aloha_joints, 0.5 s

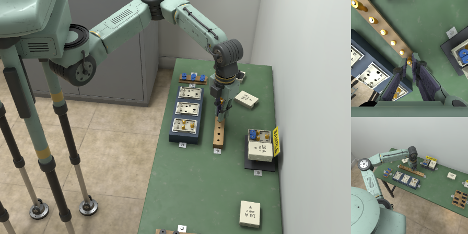R joints -47 103 88 107 -103 -88 80, 700 -63 61, 0 0 -100, 64 -77 0, 12. Torso joints 611. Base. Camera 502 -1036 993, 3 72 -70, 100 -4 1
[-0.822, 1.803, 1.539, 1.871, -1.801, -1.531, 1.398, 0.10, 0.611, 0.000, 0.000, 0.000]

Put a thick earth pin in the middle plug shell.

[-0.824, 1.813, 1.518, 1.868, -1.816, -1.548, 1.399, 0.07, 0.611, 0.000, 0.000, 0.000]
